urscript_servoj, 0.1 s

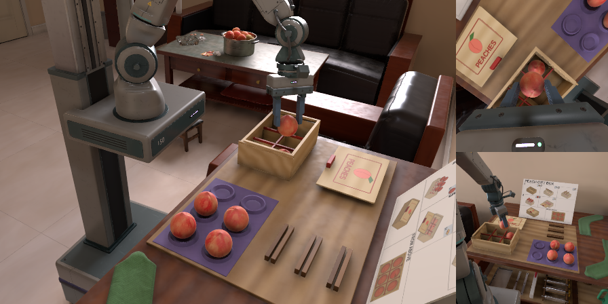R joints -37 21 -33 118 4 38 54, 507 36 924, 12 -15 -98, -76 -64 0, 52. Torso joints 473. Camera 718 -858 1401, -33 77 -54, 91 41 4
servoj([-0.6456, 0.3740, -0.5733, 2.0598, 0.0635, 0.6568, 0.9379])
rq_move(134)
set_torso([0.473])

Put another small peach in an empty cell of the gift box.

servoj([-0.7268, 0.3989, -0.5753, 2.0285, 0.0759, 0.6797, 1.0124])
rq_move(139)
